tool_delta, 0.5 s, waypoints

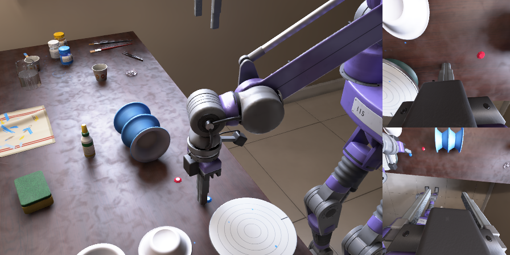R 38 291 817, 0 100 0, -41 0 91, 80. L 31 615 544, 0 100 0, -46 0 89, 0. Camera 630, 1 60 80, 100 -1 0

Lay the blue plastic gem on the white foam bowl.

R500500500500500500500 L484501500500500506501
